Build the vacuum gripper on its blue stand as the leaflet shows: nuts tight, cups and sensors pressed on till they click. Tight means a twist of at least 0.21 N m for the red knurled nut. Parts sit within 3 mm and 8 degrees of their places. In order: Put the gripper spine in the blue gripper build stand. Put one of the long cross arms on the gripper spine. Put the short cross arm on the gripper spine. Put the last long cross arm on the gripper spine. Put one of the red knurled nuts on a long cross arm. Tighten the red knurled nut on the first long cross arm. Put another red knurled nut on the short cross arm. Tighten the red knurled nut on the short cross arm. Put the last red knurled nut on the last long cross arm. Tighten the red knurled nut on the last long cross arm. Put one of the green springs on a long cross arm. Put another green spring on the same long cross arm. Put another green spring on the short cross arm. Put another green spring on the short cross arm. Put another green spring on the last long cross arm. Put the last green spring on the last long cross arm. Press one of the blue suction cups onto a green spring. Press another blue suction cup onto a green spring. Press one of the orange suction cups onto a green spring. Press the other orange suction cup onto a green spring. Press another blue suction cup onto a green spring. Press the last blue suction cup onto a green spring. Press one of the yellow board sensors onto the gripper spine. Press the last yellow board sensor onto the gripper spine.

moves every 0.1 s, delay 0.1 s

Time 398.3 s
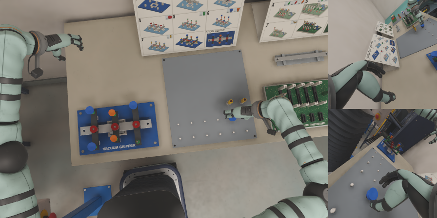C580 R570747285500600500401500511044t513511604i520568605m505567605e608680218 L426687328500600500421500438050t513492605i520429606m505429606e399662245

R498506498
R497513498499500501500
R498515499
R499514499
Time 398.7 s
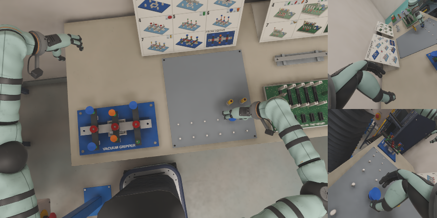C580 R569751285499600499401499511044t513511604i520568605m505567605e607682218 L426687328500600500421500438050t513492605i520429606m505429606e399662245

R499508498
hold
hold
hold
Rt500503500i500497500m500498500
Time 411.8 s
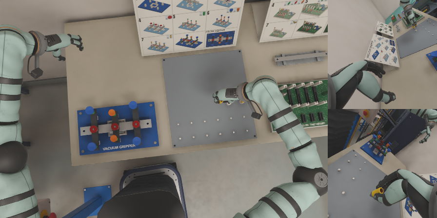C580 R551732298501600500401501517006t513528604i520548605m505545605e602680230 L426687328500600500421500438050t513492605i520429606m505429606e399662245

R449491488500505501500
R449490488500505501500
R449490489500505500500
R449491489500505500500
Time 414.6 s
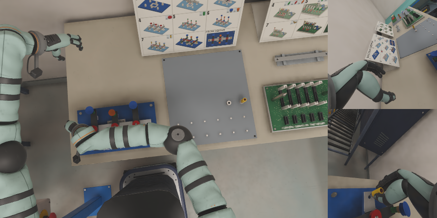C580 R417740271500600500419500559006t513527604i520548605m505545605e510692258 L425687328500600500421500438050t513492605i520429606m505429606e399662245

hold
Rm499495498
hold
R502498499
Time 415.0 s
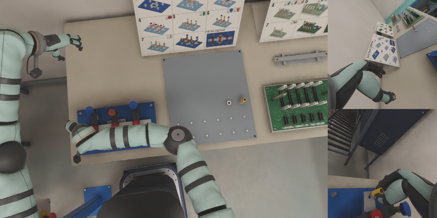C580 R417741271500600500419500559007t513527604i520548605m505545605e511692258 L425687328500600500421500438050t513492605i520429606m505429606e399662245

R503498499
R503498500
hold
hold
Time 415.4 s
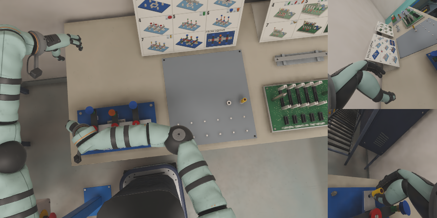C580 R418741271500600500419500559007t512527604i520548605m505545606e511692258 L425687328500600500421500438050t513492605i520429606m505429606e399662245

R501500499
R502503500
R502504500
R501505499
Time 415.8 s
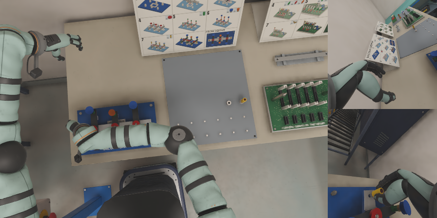C580 R418742271500600500419500559007t512527604i520548605m505545606e511693258 L425687328500600500421500438050t513492605i520429606m505429606e399662245

R501504498
R501502499
R501503499
R501505499
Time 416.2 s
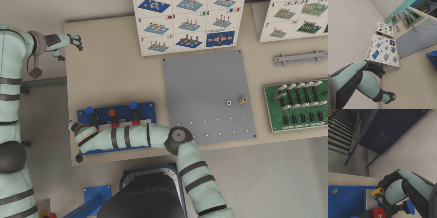C580 R418744271500600500419500559007t512527604i520548605m505545606e511694257 L425687328500600500421500438050t513492605i520429606m505429606e399662245

R502503499
R502501499t502513496i498492497m500494497
Rt502515496i498491497m500493497
Rt502516494i498490496m500492496
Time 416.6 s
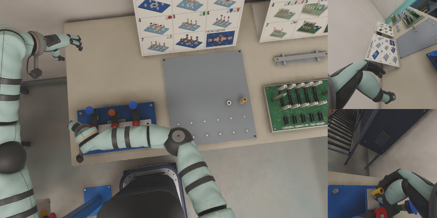C580 R418745271500600500419500559007t513527604i521548605m506545605e511695257 L425687328500600500421500438050t513492605i520429606m505429606e399662245

Rt501513496i498492497m500494497
R501500499t500504499i499498499m500498499
R501499499t500499500i500501500m499500500
Rt500499500i500501500m500502500
R502497499t500498500i500502500m500502500
R502488499t500498500i500503500m500503500
R501477499t500495500i500506500m500508500
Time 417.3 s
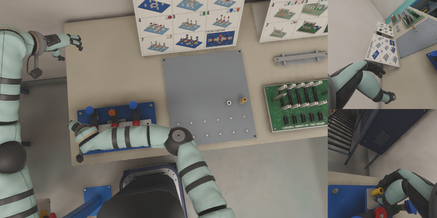C580 R418743271500600500419500559012t513524604i520551605m505547606e511694257 L425687328500600500421500438050t513492605i520429606m505429606e399662245

R504464500499501500500t500493500i500509500m500513500
R510457501500502500500t500496500
R527470503500506500500m500506500
R544488507500510500500e537493513
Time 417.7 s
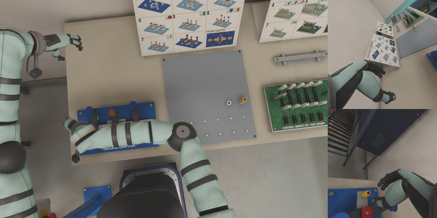C580 R421730272500600500421500561027t513519604i520559605m505559606e513688260 L425687328500600500421500438050t513492605i520429606m505429606e399662245

R552496509500511500500
R554499509499512499500
R554499509499512499500
R553499509499512499500
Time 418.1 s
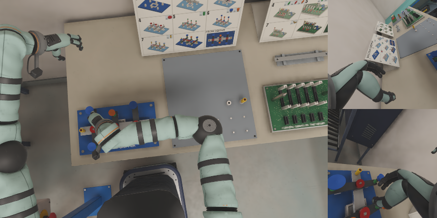C580 R444728276499600500433500574028t513519604i520560605m505560605e532686265 L425687328500600500421500438050t513492605i520429606m505429606e399662245

R552499509500512499500
R552500509500512499500
R553500509499512499500
R553500509499512499500
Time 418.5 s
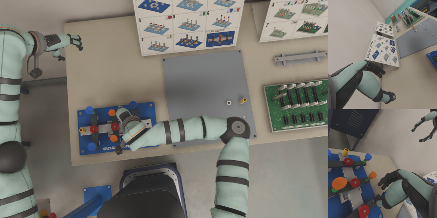C580 R467728280499600500447500585028t513519604i520560605m505560605e552685264 L425687328500600500421500438050t513492605i520429606m505429606e399662245

R553501509500512499500
R552502509500512499500
R552504509500513499500
R552505509500513499500
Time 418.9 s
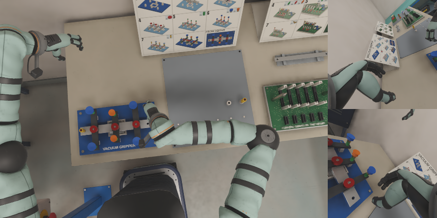C580 R490729285500600500464500593028t513519604i520560605m505560605e571683257 L426687328500600500421500438050t513492605i520429606m505429606e399662245

R552505509500512500500
R551505509500511500500
R551505508499512499500
R551505509500512499500
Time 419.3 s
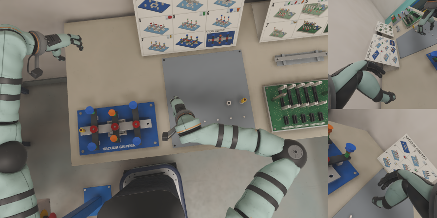C580 R513732289499600500482500598028t513519604i520560605m505560605e588680247 L426687328500600500421500438050t513492605i520429606m505429606e399662245

R551505509500512499500
R551504509500512499500
R550504509500512500500
R550505509500512500500
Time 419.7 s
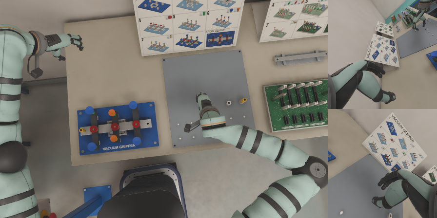C580 R539735294499600500503500600028t513519604i520560605m505560605e601673232 L426687328500600500421500438050t513492605i520429606m505429606e399662245

R551505508500512499500e511487482
R551504508500512499500e510486483
R550504509501511500500e507490486
R549505509501511500500e505492490
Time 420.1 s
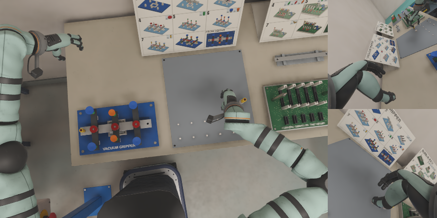C580 R559737298499600499518501598028t513519604i520560605m505560605e605668226 L426687328500600500421500438050t513492605i520429606m505429606e399661245

R547504508500511499500e504495492
R542505507500510499500
R530507505500508499500
R516509502
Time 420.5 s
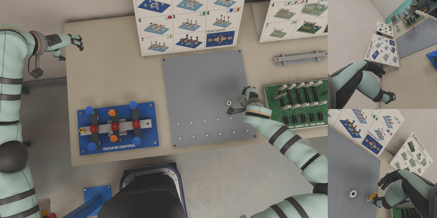C580 R579741302500600500534501594028t513519604i520560605m505560605e607665221 L426687328500600500421500438050t513492605i520429606m505429606e399663245

R506505500501502500500
hold
hold
hold
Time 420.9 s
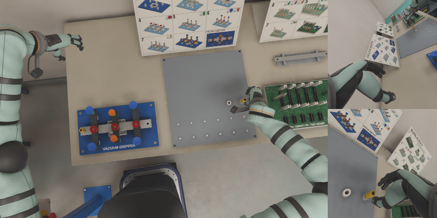C580 R582743302500600500536500593028t513519604i520560605m505560605e607667221 L426687328500600500421500438050t513492605i520429606m505429606e399662245

hold
hold
R498498498
R497498498
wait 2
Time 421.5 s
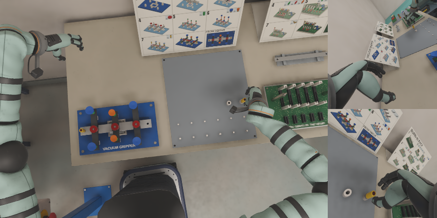C580 R582743302500600500536500593028t513519604i520560605m505560605e607667221 L426687328500600500421500438050t513492605i520429606m505429606e399662245

R499506499 Le504495499
R499514500500499499500
R499516499
R499516498
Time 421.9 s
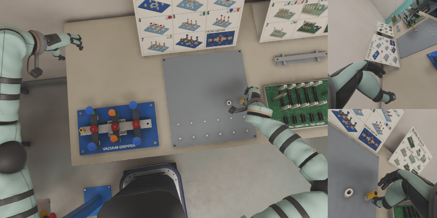C580 R582747302500600500536500593028t513519604i520560605m505560605e606670223 L426687328500600500421500438050t513492605i520429606m505429606e399661245

R499508500
hold
R499498498
hold
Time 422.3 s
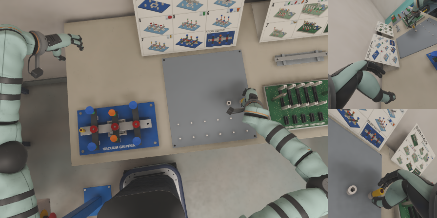C580 R582751303500600500536500593028t513519604i520560605m505560605e606671223 L426687328500600500421500438050t513492605i520429606m505429606e399661245

hold
hold
Rt500505500i500496500m500494500
hold
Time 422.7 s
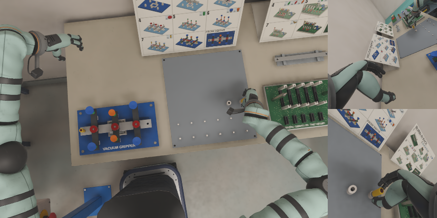C580 R582751302500600500536500593028t513519604i520559605m505560605e606671223 L426687328500600500421500438050t513492605i520429606m505429606e399661245

Ri500496500m500494499
Rt500504500i500496500m500494499
Ri500496500m500495500
Rt500503500i500496500m500496500
